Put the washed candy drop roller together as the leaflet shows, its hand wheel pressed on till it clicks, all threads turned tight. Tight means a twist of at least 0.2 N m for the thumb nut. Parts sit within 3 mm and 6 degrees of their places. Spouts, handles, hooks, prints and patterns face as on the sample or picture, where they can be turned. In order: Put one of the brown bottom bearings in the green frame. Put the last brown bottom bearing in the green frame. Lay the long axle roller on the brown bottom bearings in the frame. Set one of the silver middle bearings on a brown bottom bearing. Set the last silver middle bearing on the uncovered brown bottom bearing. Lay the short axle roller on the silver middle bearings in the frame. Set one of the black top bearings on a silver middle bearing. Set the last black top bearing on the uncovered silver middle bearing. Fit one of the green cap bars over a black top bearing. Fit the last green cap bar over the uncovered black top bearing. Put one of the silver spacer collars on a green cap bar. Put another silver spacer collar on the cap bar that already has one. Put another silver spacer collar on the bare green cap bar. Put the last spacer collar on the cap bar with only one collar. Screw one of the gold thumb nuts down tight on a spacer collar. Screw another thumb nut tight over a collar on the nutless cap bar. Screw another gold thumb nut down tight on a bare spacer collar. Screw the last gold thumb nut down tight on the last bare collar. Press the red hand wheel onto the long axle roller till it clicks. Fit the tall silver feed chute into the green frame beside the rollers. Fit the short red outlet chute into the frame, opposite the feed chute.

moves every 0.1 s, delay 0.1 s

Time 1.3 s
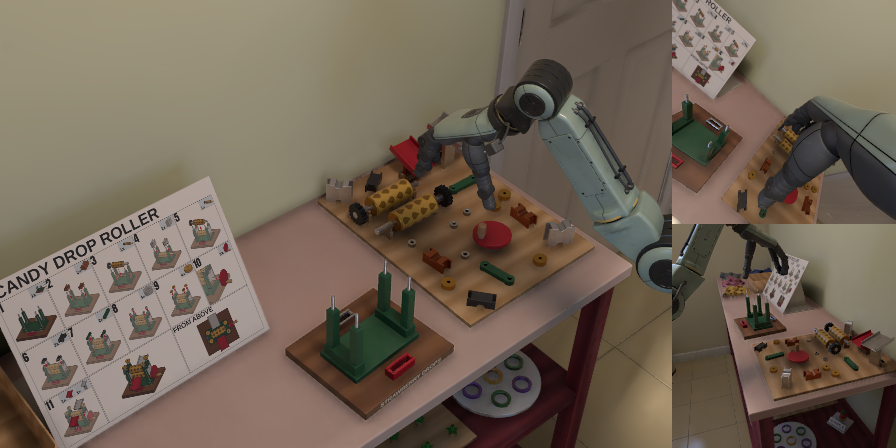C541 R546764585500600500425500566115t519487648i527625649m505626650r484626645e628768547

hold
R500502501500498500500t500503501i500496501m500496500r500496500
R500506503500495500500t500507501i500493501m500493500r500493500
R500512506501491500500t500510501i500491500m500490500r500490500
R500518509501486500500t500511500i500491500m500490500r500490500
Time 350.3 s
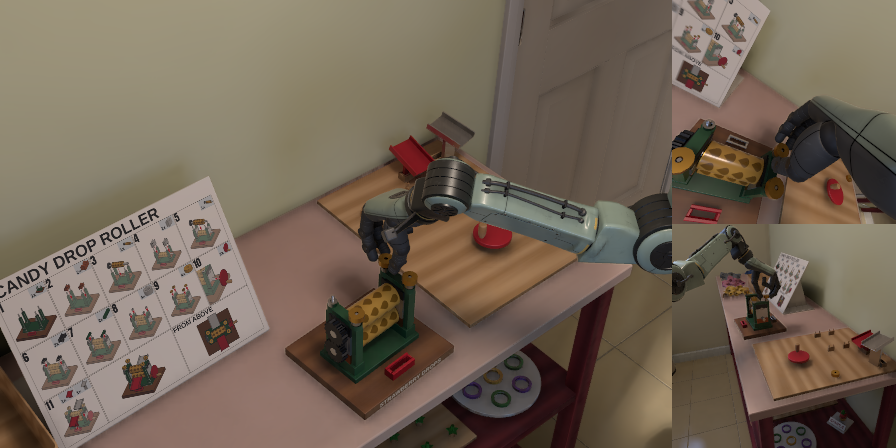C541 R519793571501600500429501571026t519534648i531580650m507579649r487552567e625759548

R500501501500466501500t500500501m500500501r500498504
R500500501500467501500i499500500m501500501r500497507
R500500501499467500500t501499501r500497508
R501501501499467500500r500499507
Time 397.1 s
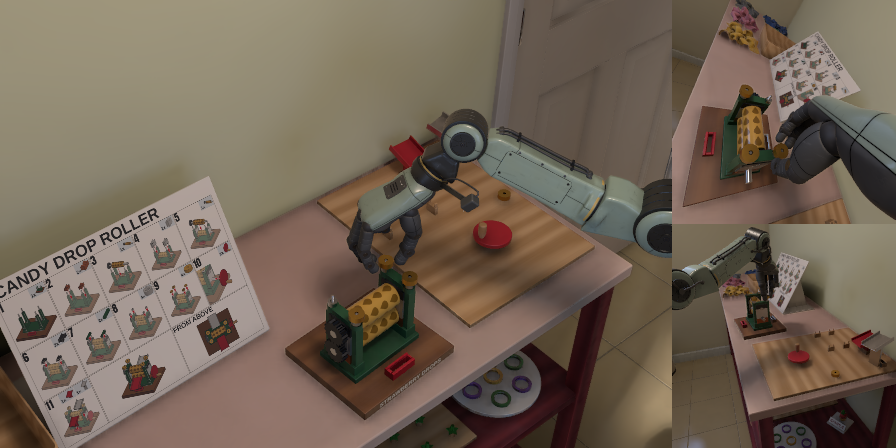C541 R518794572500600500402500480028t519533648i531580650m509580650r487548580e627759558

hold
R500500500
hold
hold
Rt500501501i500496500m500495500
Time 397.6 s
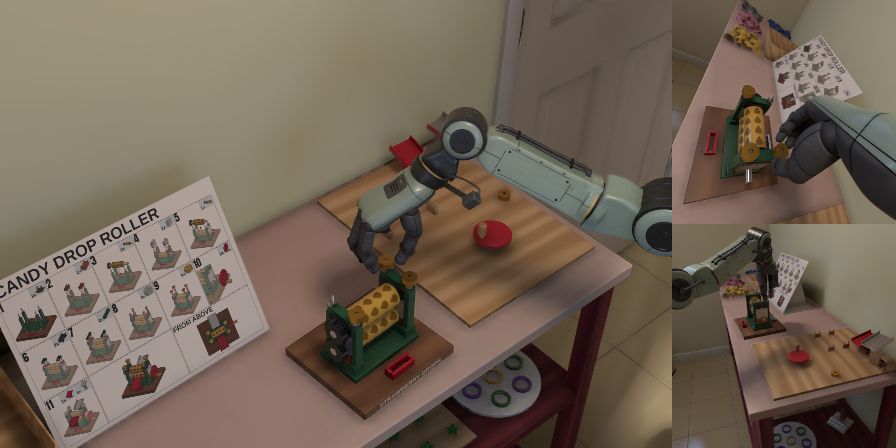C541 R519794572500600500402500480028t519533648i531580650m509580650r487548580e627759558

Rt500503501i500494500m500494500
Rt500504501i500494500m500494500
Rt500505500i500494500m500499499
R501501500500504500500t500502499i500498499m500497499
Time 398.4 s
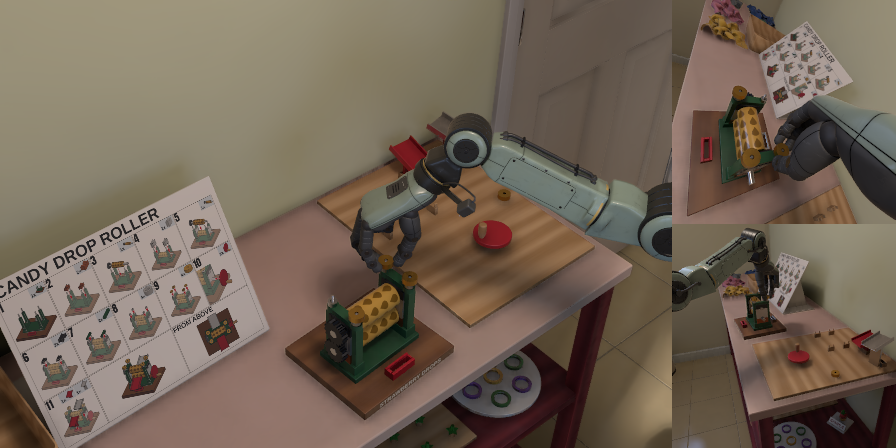C541 R519795571500600500400500505016t517539648i531573650m508574650r487548576e629760555

R500499500501524501500t506526490i497486495m499485493r500500497
R500499500500519500500r500500497
R500500500500513499500t510530488i497485494m499482492r500501497
Rt512534486i497483494m500481491r500501497
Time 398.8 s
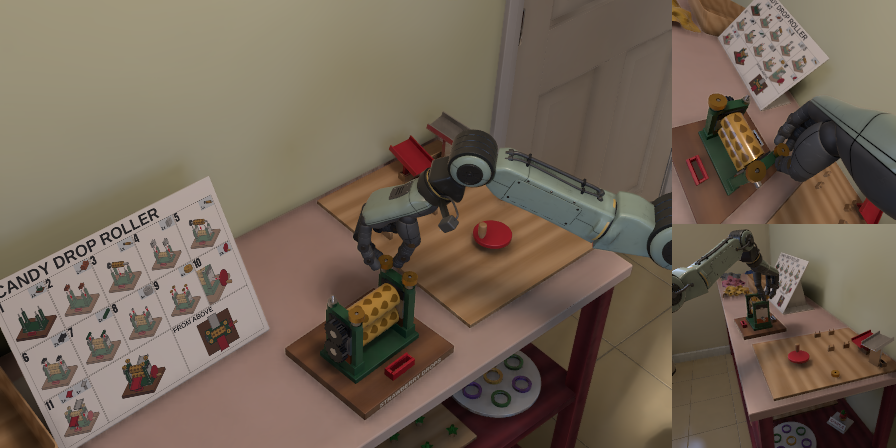C541 R519795571500600500406500533015t514539647i531572649m507573650r487549572e630761552

R500499500500502500500t513538484i496481493m500480491r500501497
Rr500501497
Ri495481492
Rt513538483r500501498
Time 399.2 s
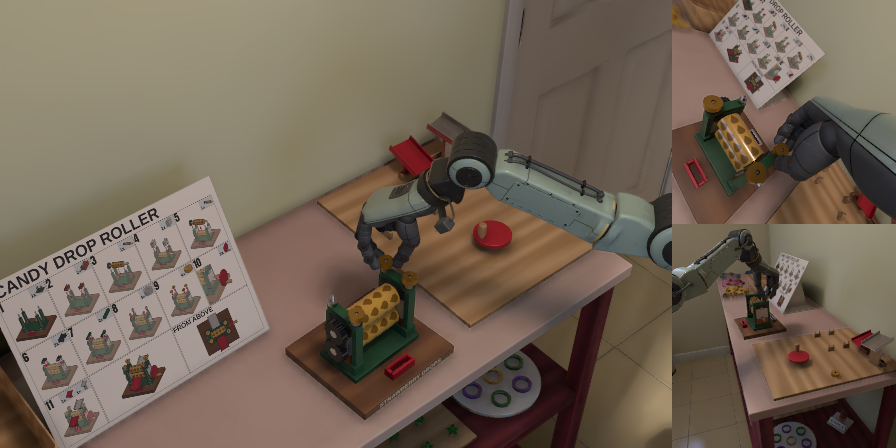C541 R519795572500600500406500535014t514539648i532572650m508573650r487551568e630761551

hold
R500499499500503500500
R500499499500509500500t514538483i496480492r500501500
R500500499500513500500
R500499499500514500500
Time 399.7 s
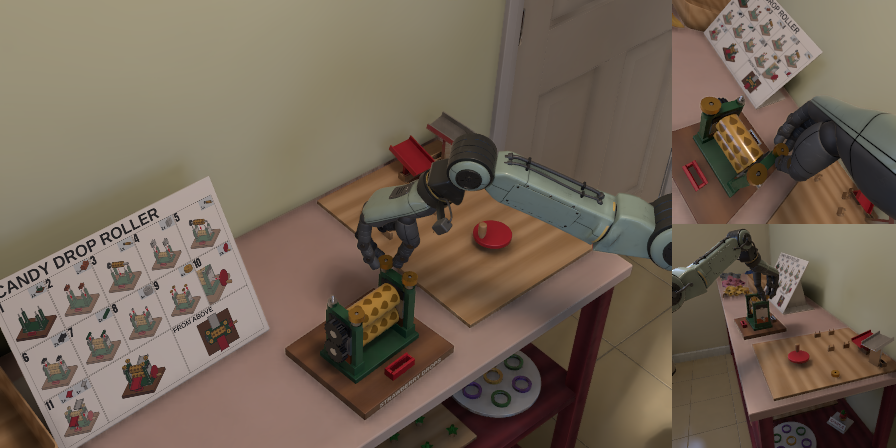C541 R519795571500600500409500543014t514539648i532572649m508573650r487551567e630761550

R500499499500511500500t517538483
hold
R500499499500502499500
Rt520538483i494481492m498480490
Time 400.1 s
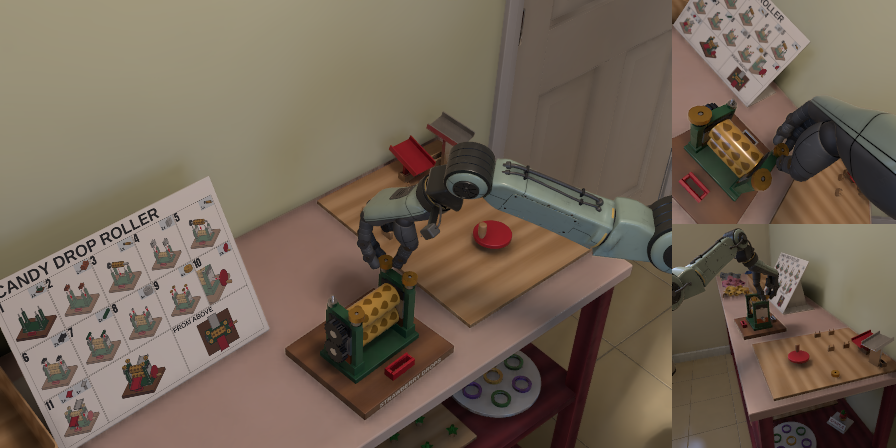C541 R519795571499600500415499553013t512540647i533571649m508573650r486552568e629760550

hold
R500499499500504500500
R500499499500510500500t521538482i495480491
R499499499500514500500
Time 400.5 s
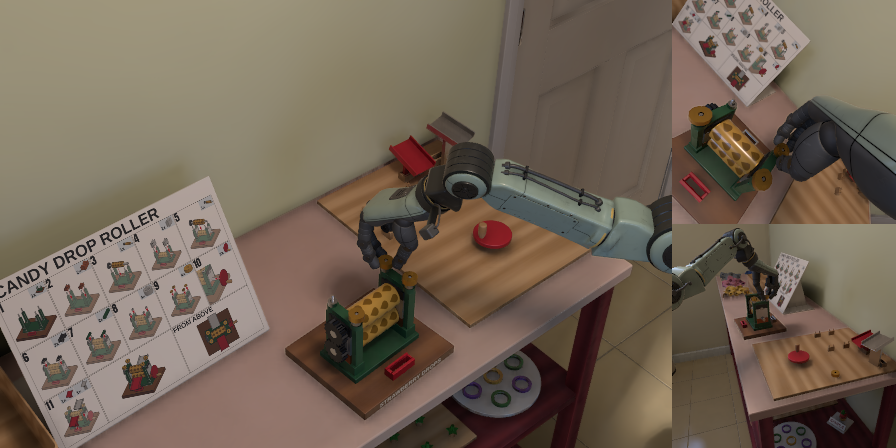C541 R519795571500600500417500556013t513540647i532571649m506573650r486552568e629760549

R499499499500515500500
R499499499500512500500t523538482i494479491
hold
hold
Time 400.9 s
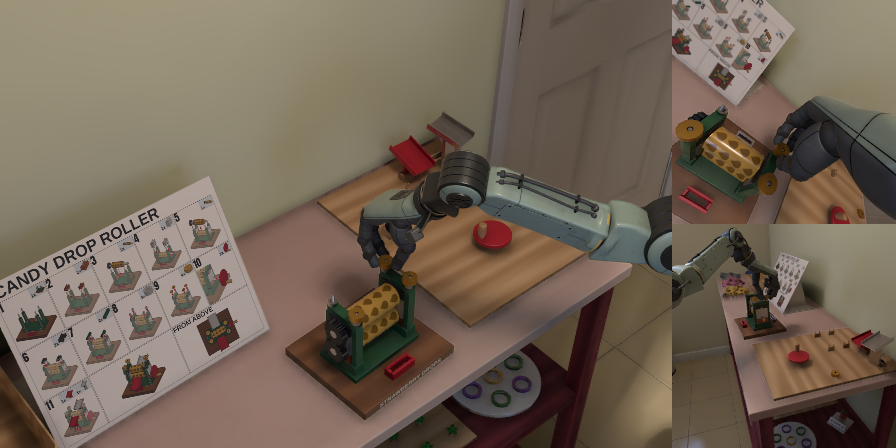C541 R519795571499600500427499569013t513540647i532571649m506573650r486552568e627760548

hold
Rt513520494i497489496m501490496
Rt499500500i500499500m500499500
Rt500499500i500501500m500501500
hold
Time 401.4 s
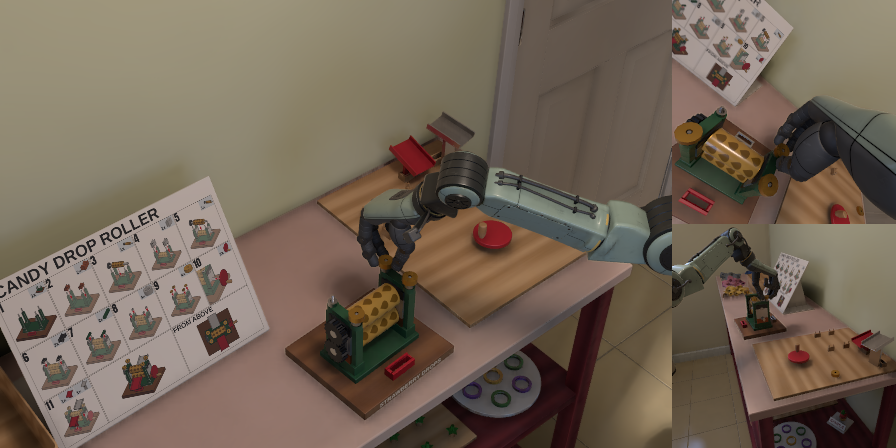C541 R518794571499600500428499569018t511537648i532574650m506575650r486552568e627759548

Rm500501499
Rt502500500i500501500
Rt502496500i500504500m500504500r500500501
Rt505495501i499506500m501505500r500498505
Rt507496501m502505500r500497508
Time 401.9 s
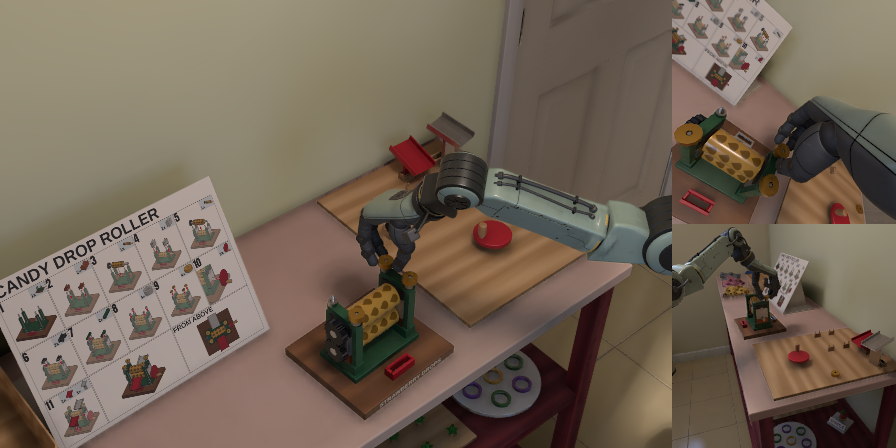C541 R518794571499600500428500570023t513535648i532577650m506578650r486552568e626759548

Rt505499501i499502500m502501500r500497508
R501496501i500499500r500499506
R501490501t501501500i500499500r500500504
R503483503t501500500
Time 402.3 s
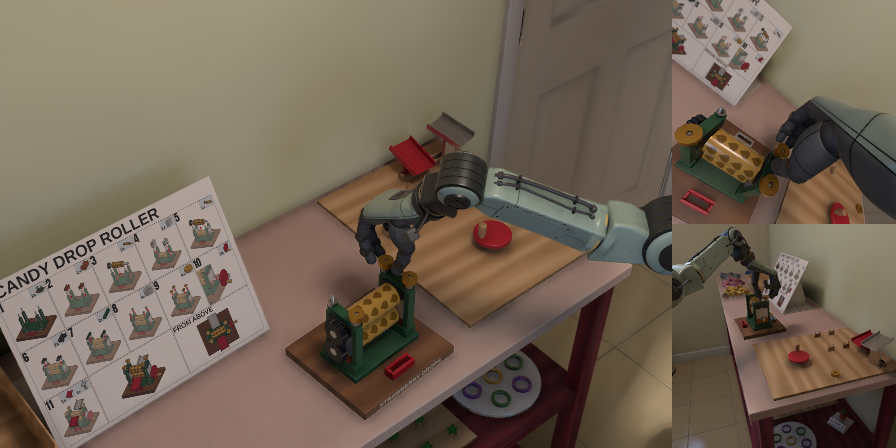C541 R519793571500600500428500570028t519533649i531579650m508580650r487548578e626759548

R507478509
R514484520
R522498531
R527509538
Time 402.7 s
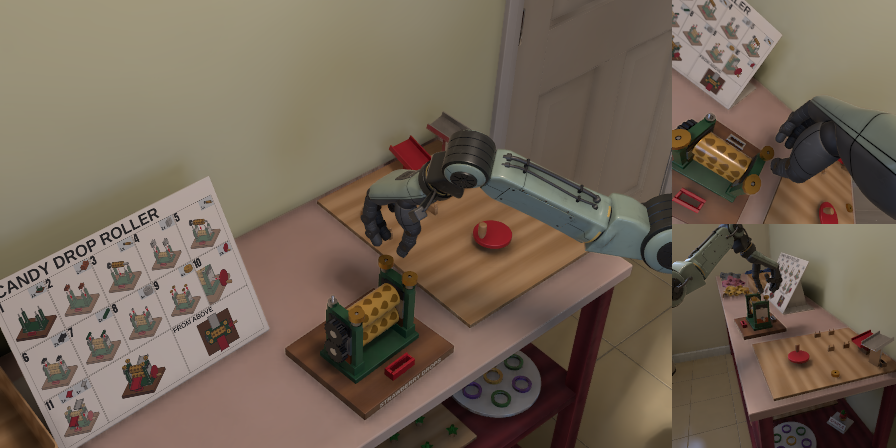C541 R523786577499600500428499570028t519533649i531579650m508580650r487549579e629760550

R529514540500499499500
R528517538
R527518537
R527519537
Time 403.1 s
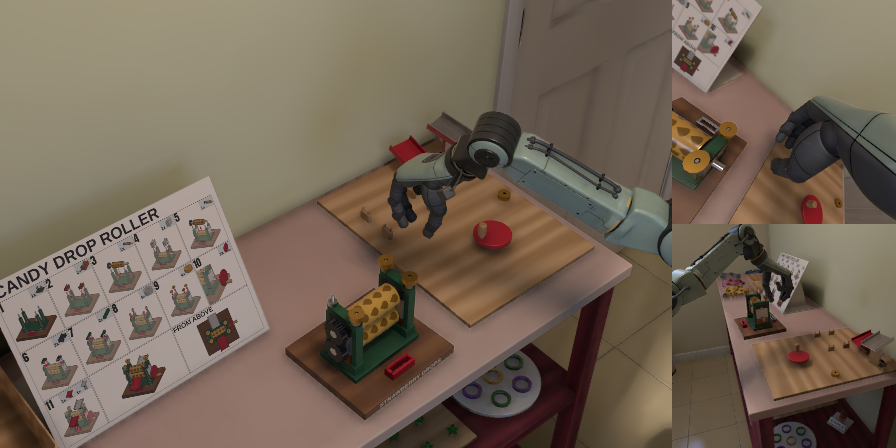C541 R535793595500600500428500569028t519533649i531579650m508580650r487549579e639764554

R528518537501499500500
R528517537
R528516538
R528516538500500500500
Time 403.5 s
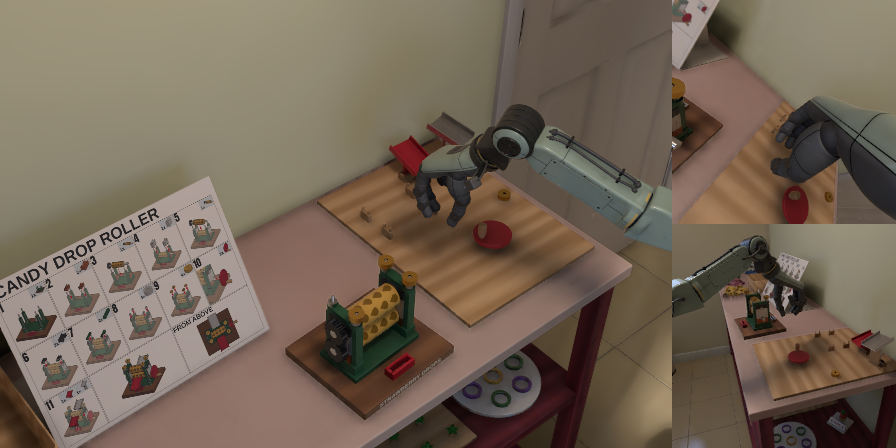C541 R548801611500600500427500568028t519533649i531579650m508580650r487549579e647765556

R527516538
R527516538501499500500
R528516538
R528515537
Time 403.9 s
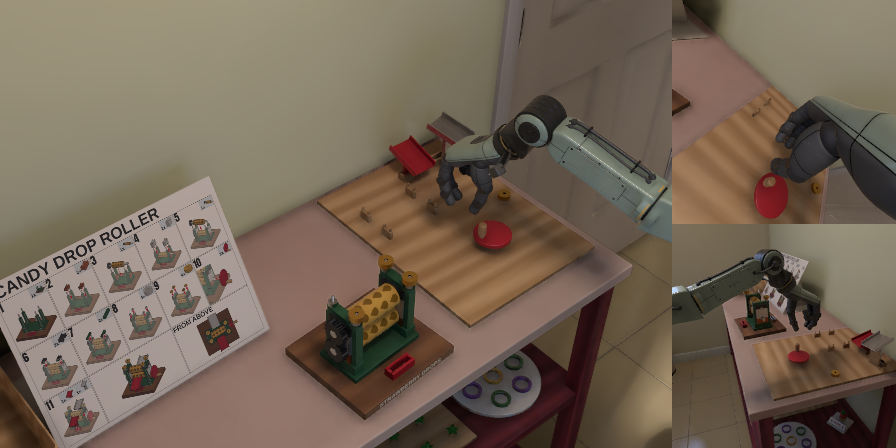C541 R560808629500600500426500567028t519533649i531579650m508580650r487549579e651766559

R528515537
R527516538
R527516538500499500500
R527516536
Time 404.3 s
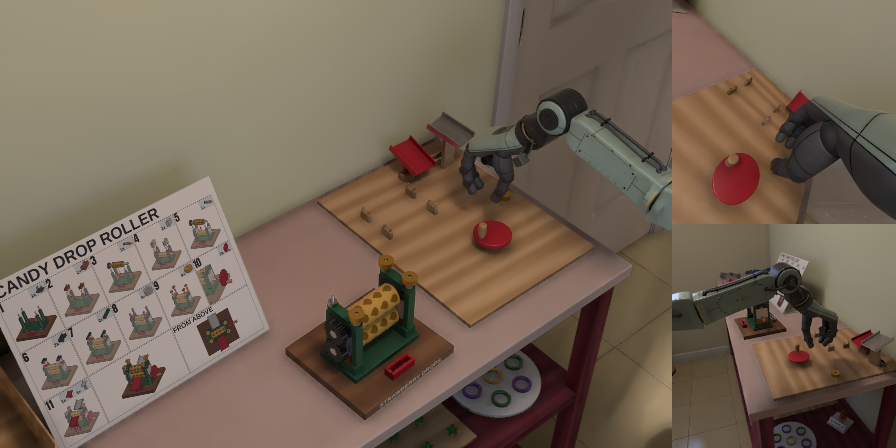C541 R572815646500600500426500567028t519533649i531579650m508580650r487549579e653765564

R525515534
R521513528501500500500
R514509519
R507505510
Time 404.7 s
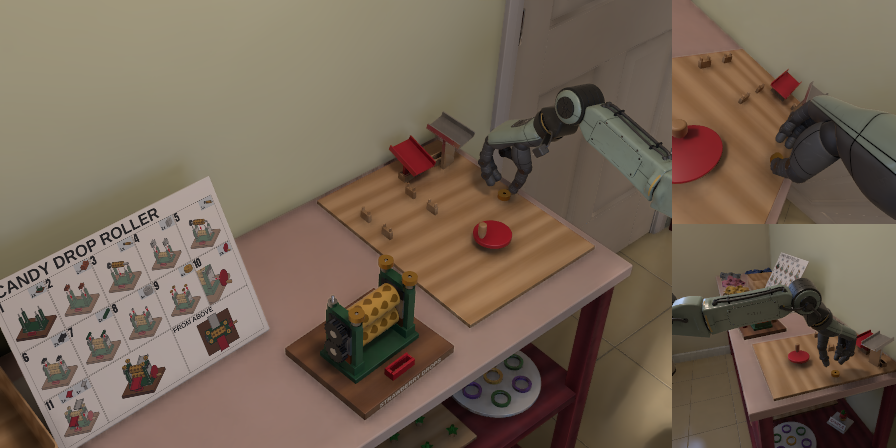C541 R582821660499600500425500566028t519533649i531579650m508580650r487549579e653764570

R503501503
hold
R500500500
hold
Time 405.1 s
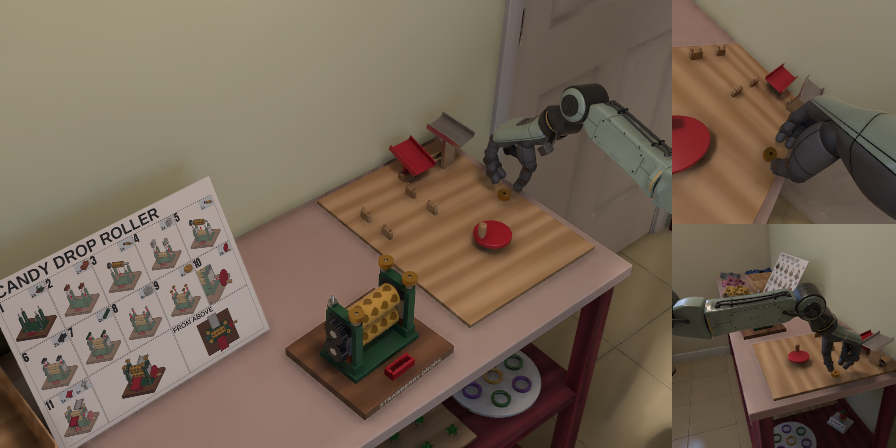C541 R584822661500600500425500566028t519533649i531579650m508580650r487549579e653764571

hold
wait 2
R499504498
R498509496500499499500
R498512496
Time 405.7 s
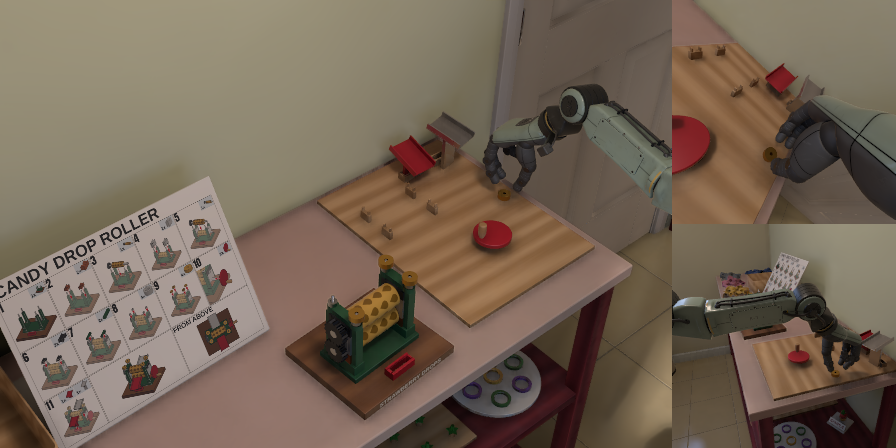C541 R583824661500600500425500566028t519533649i531579650m508580650r487549579e653764570

R498513498
R499512499
R500509500t500502500i500498500m500498500
R500505500t500505500i500495500m500495500
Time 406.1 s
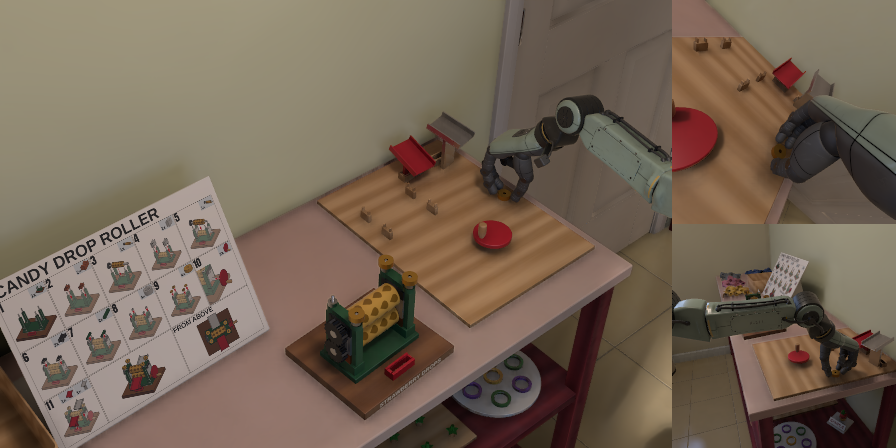C541 R583829660501600500425500566028t519533649i531579650m508580650r487549579e652764570

Rt500509500i500495500m500491500
Rt500505500i500495500m500495500
Rt500501500i500499500m500499500
Rt501516495i499492497m500493496r500500499
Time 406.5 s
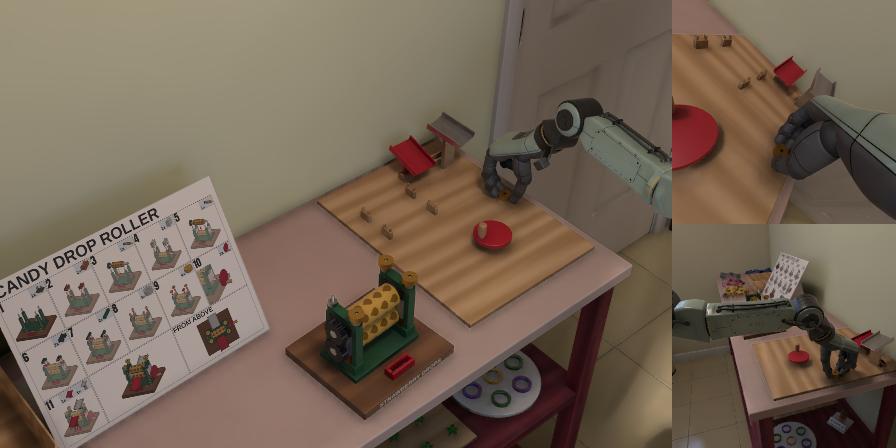C541 R583830660501600500425500566019t519536649i531575650m508574651r487549579e652764570

Rt503531488i498485495m499486493r500500496
Rt505541481i497480492m499481490
Rt505539482r500500496
R500495500i496479492m499480491r500500497
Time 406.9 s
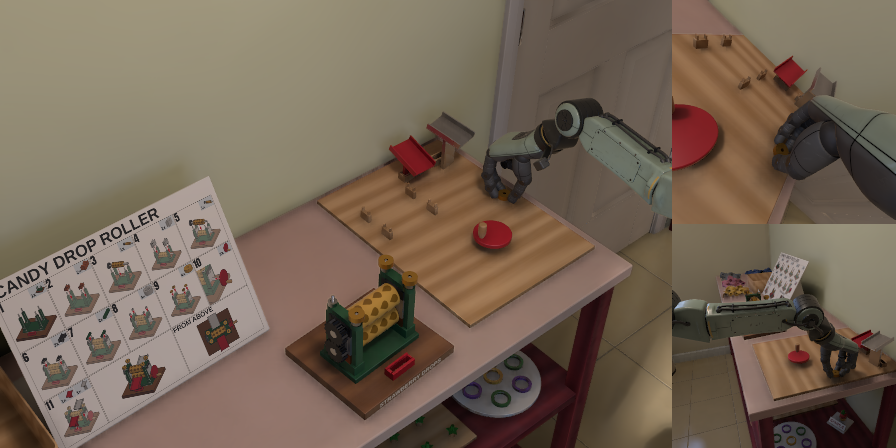C541 R583830660501600500425500566015t520539648i532574650m507574650r487549576e652764570

R499489499r500500497
R494484493500496500500r500501497
R488482484500492500500
R479481474500486500500i495477491r500501497
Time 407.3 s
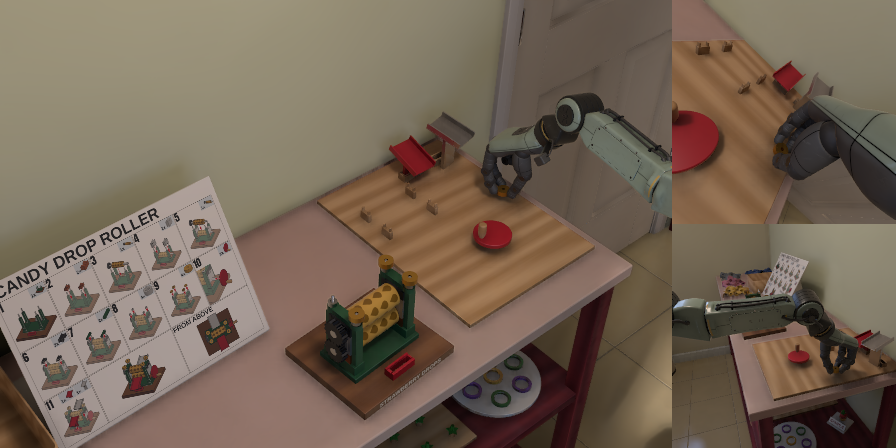C541 R581824658500600500422500562013t520541648i532575650m505571649r487549572e652764569

R472481465500481500500
R469481461499480500500t504536484m502483492r500501497
R469481461499479500500
R468481461499479500500
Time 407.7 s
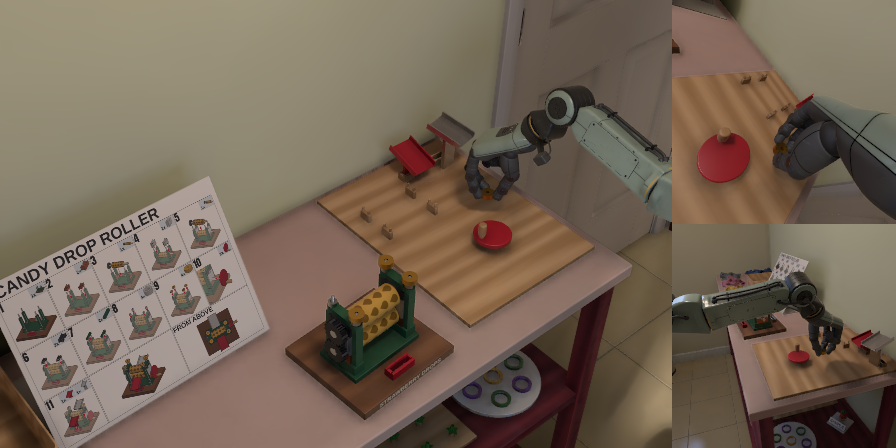C541 R569816642501600501408500539014t520540648i532575650m507572649r487550568e650764567

R468481462499479500500
R469480461499479500500
R469480461499479501500
R468480461499479501500
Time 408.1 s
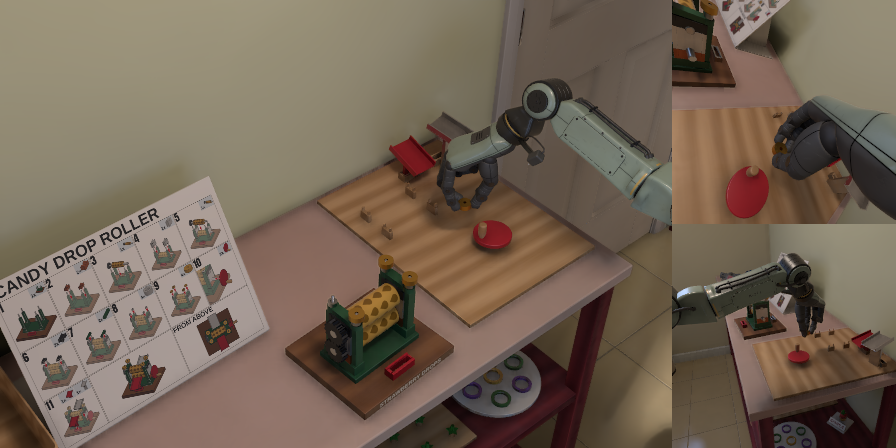C541 R555807625501600501400501507014t520540648i532575650m508572649r487551568e645763567

R468480461499479500500
R468480462499479500500
R469480462499479500500i495476490m499484491r500501500
R469479461499480500500
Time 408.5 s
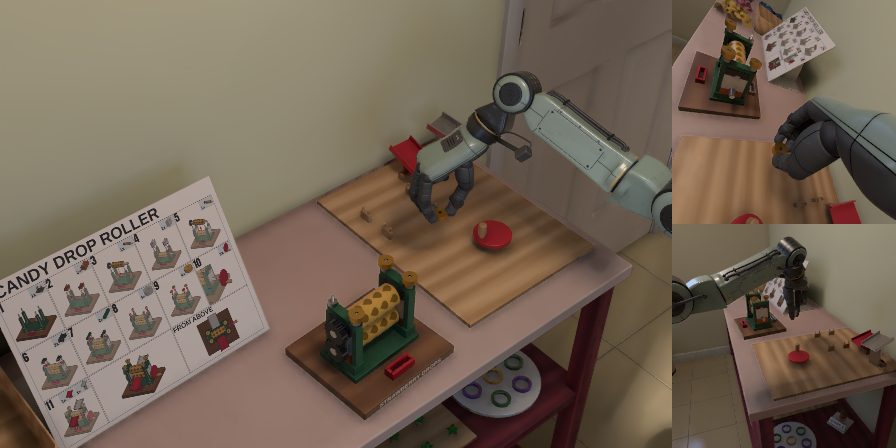C541 R541799608500600501403501475014t520540648i532575650m508572649r487551568e635760569

R468478461499480500500
R468479461499479500500
R469480462499479500500
R468485461499479500500
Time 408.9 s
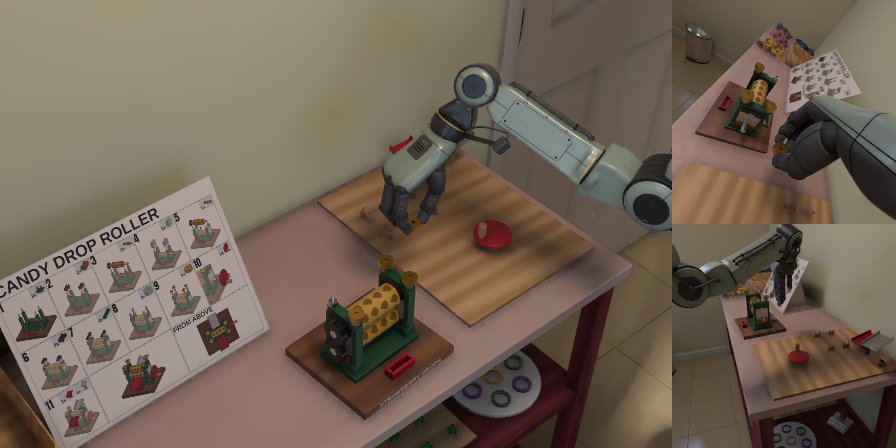C541 R528790590501600501416501446014t520540648i531575650m507571649r486552568e621753570

R467490460499479500500
R467493459499479501500i496475490m500485493
R467495459499478501500
R470498462499480500500
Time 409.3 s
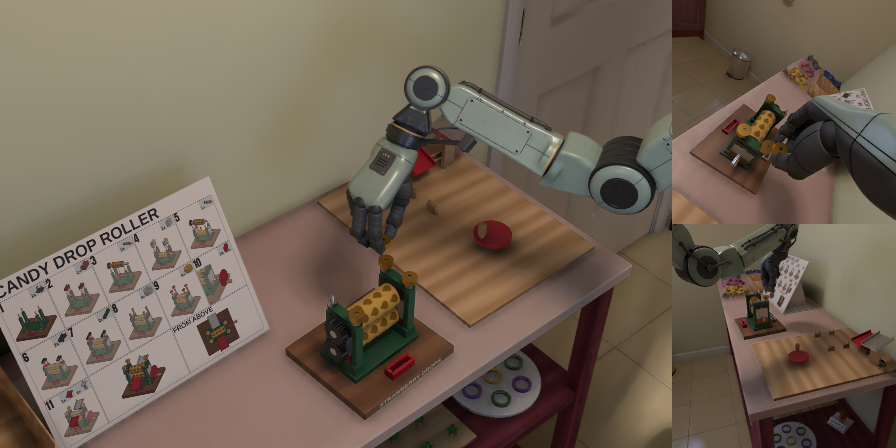C541 R513786572501600501438501421014t520540648i532575650m508571649r486552568e604743568

R473500467499483500500
R477501471499485501500
R481501476500487501500
R483502479500489501500
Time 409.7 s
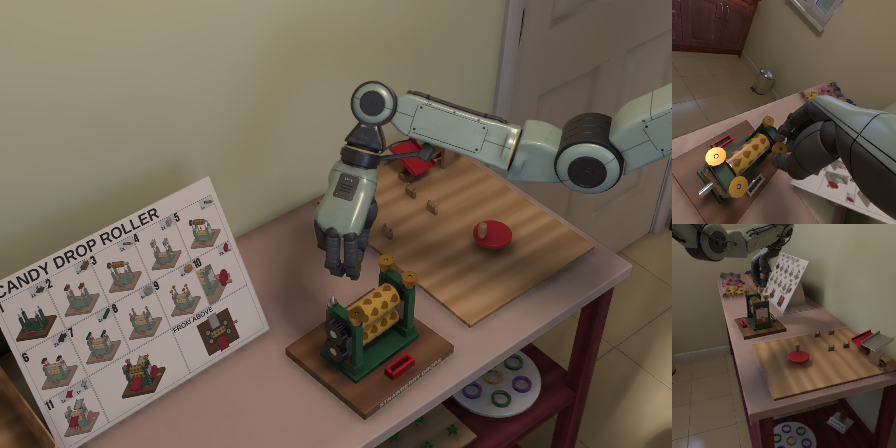C541 R502786557501600500461500408014t520540648i532575650m508571649r486552568e590729565

R485504481500490501500
R491509488500494501500
R496511495500497500500
R499507499
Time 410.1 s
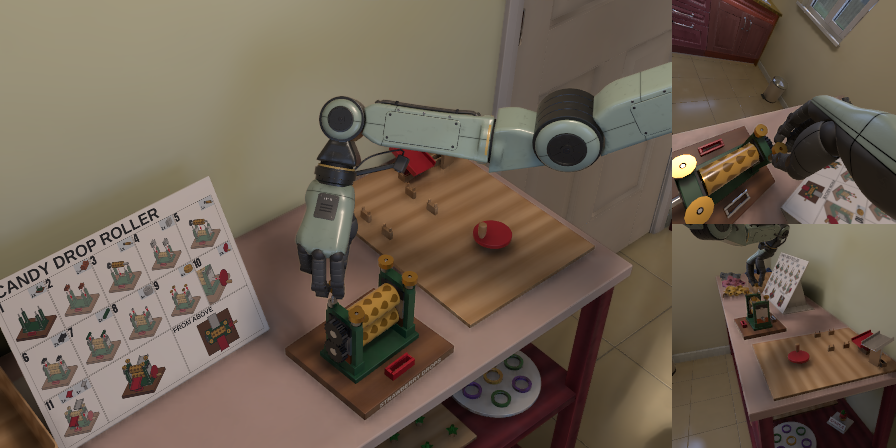C541 R497789550501600500473501404014t520540648i532575650m508571649r486552568e582719563

hold
hold
hold
hold
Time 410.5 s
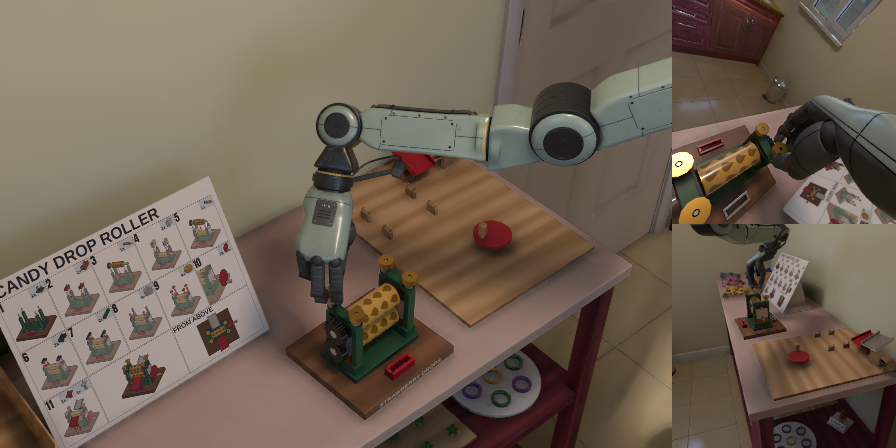C541 R496790550501600500474501404014t520540648i532575650m508571649r486552568e582719563

hold
hold
R499501502499500501500
R497503503
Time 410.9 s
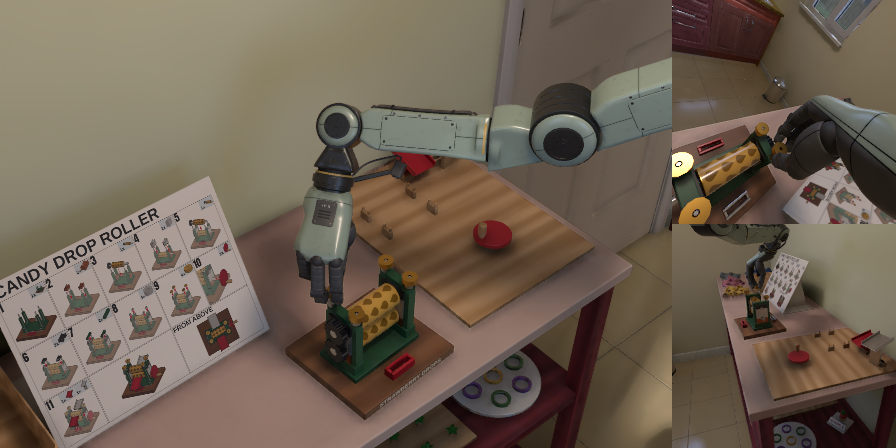C541 R496790550500600500474500404014t520540648i532575650m508571649r486552568e582719563

R498504502t503537483i494474489m499485493
R499504501
hold
hold
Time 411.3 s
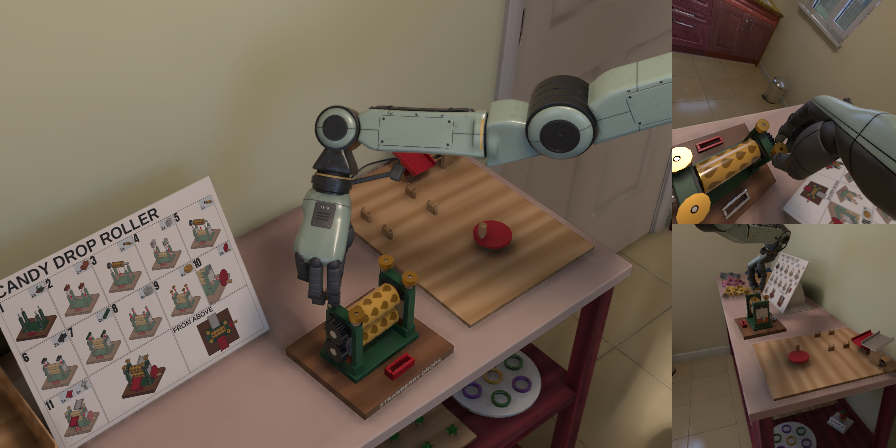C541 R496792551500600499474499404014t520540648i530576650m507571649r486552568e580716564

R500501500
R500503500
R501503500
R501503500500501500500t501528489i497480493m500489496
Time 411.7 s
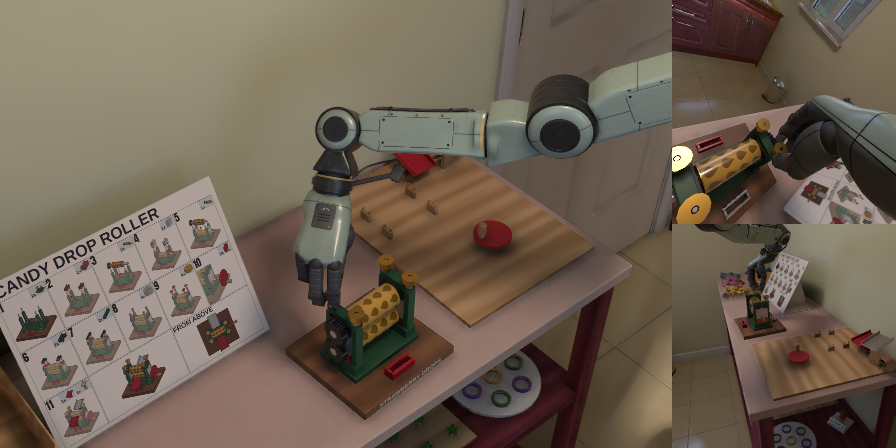C541 R496793551500600500474500404014t520540648i530575650m507571649r486552568e581716564

R501502500500507500500t500510497i499493498m500496498
R501501500500513500500t500501500i500499500m500499500
R501502500501518500500t501501500i499500500
R501502500501521500500i499499500
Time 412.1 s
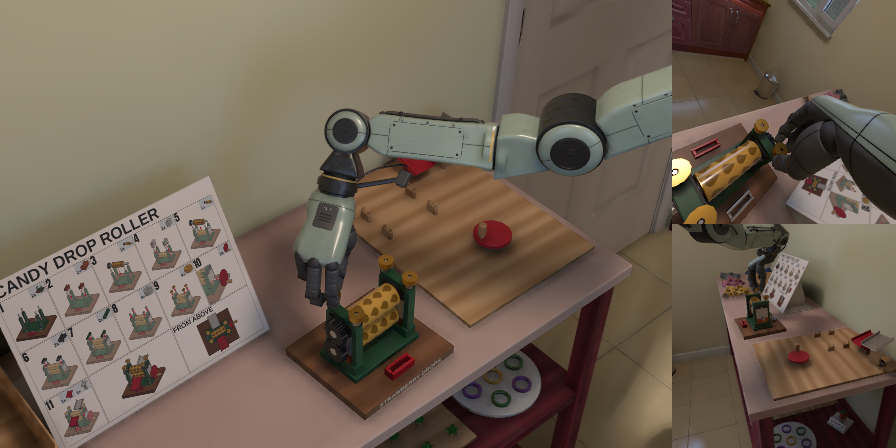C541 R496793551500600500457500410018t519537649i531577651m507572650r486552568e588727562

R502501500500523500500t500502500i500496499m502501500r500497509
R502501499500527500500t501508498i500493498m501498499r500497511
R502502499500532500500t502514496i499490497m501495498r500499506
R502501499500535500500t503518495i498490497m500492497r500501497
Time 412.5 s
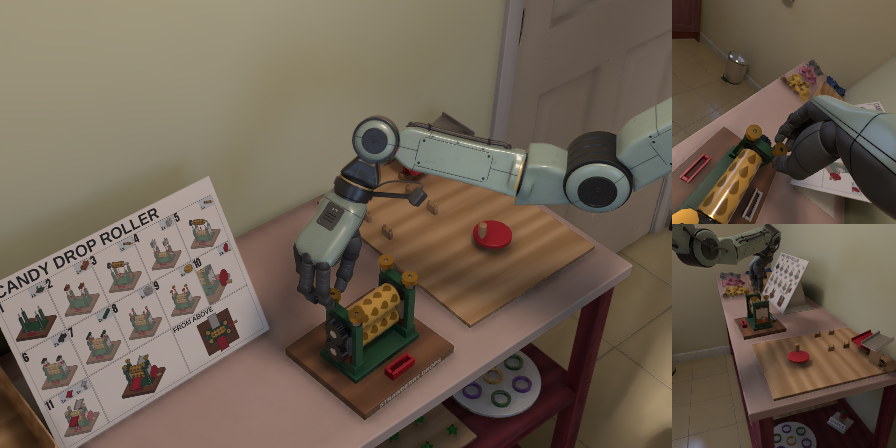C541 R496793551500600500424500435017t518538649i531576650m508573650r487549577e600742558

R501501499500534500500t504519495i498489497m500491497r500500497
R501501499500533500500r500500497
R501501498500532500500t504518495m499493497r500501497
R501501498500531500500t504516495i498491497m499494497r500501497
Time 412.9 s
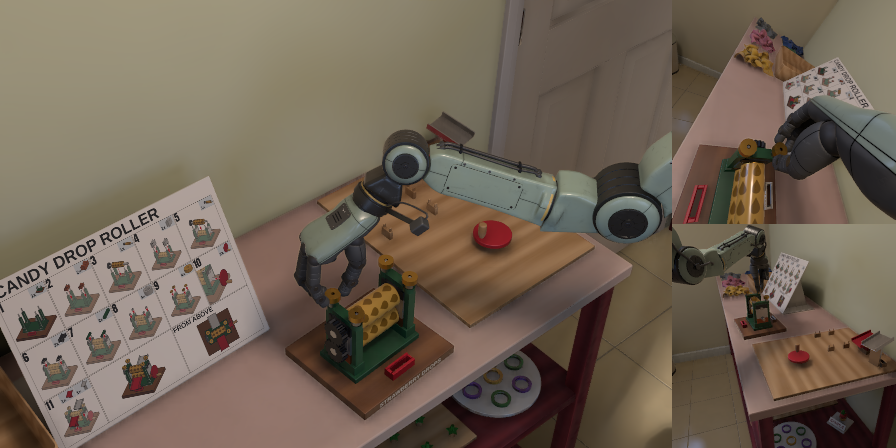C541 R496793551500600499402500480016t518538649i532576651m508572650r487550572e609750552

R501501498500530500500t503513497i498492498m500495498r500501497
R500501498501530500500t503511497i498493498m500497499r500501497
R500501498501531500500
R500501498501531500500t504511497r500501498
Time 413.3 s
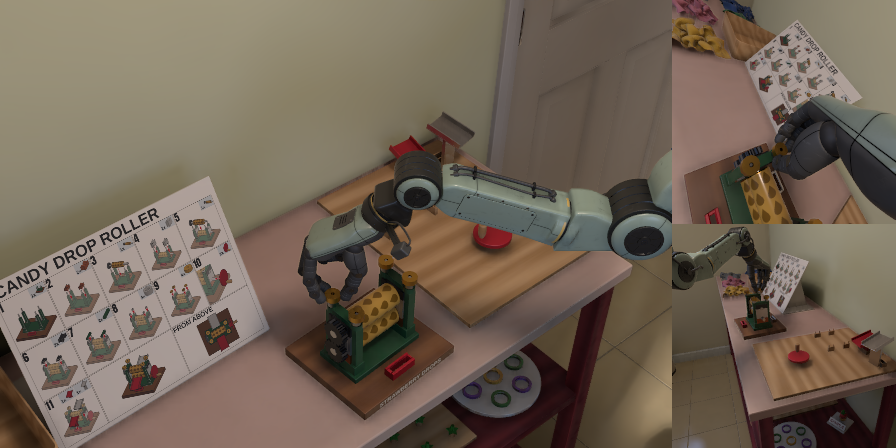C541 R496793550500600499404500527017t519538649i531576651m507572650r487551568e612751546

R499501498500532500500t504510497i499493498
R499501498500533499500t504511497
R499501498501534499500t504513497m500496498
R499501497501535500500t504516496i499491498m500495498
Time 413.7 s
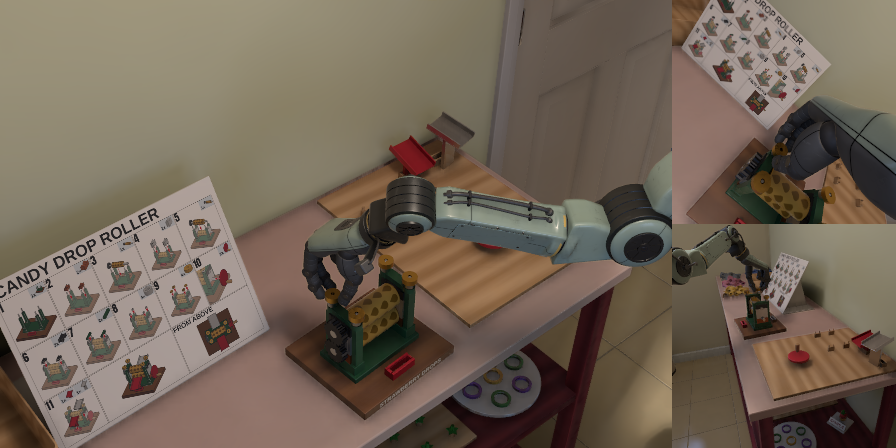C541 R497793550500600499428500570017t519537649i531576651m507572649r486552567e606748540

R498501498500536500500t504517495i499491497m500494498
R498501498500536499500
R497501498501532499500t504515496m500495498
R497501499501526499500i498492498
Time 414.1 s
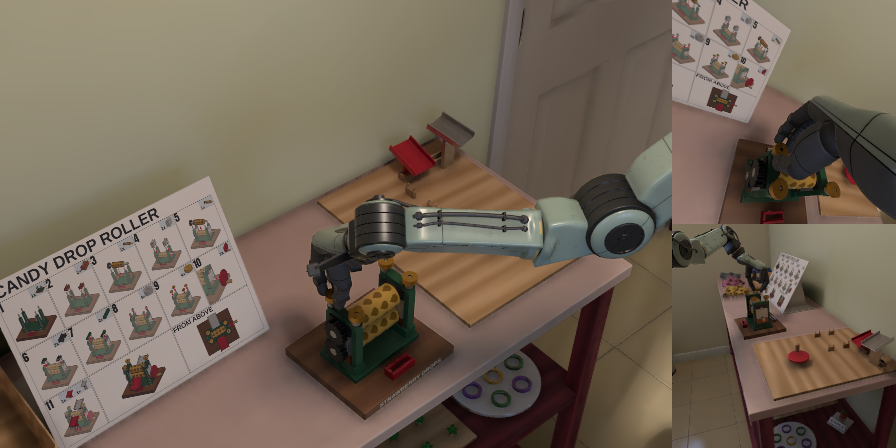C541 R497793550500600499473500596016t518538649i532575650m507572649r486552567e594736534

R497500499500523500500
R498500499500521500500t503507498i499496499m500497499
R497500499500518500500t501500500i501500500m500499500
R497500499500508500500t500499500m500501500
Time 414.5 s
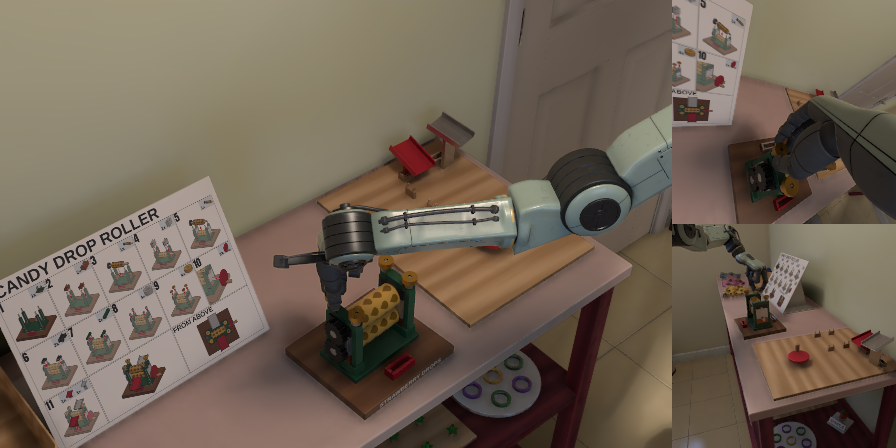C541 R496793550499600500505500600018t518537649i532576650m507573650r486552567e583722532

R498500499500495500500i500501500
R499501500500485500500t501500500
R500500500500479500500t501499500i500502500m500501500
R500500500500477500500t501496500i500504500m500503500
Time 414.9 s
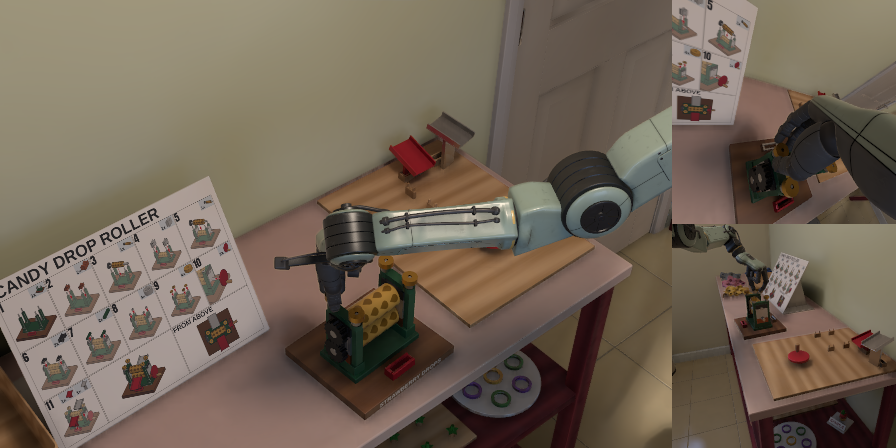C541 R496793550500600500486500599021t518536649i532577651m507575650r486552567e589731533

R500500500500475500500m500504500
R500501500500470500500m500503499
R501501500500467501500r500499503
R502500501500466501500t501501500i499499500m501501500r500497507
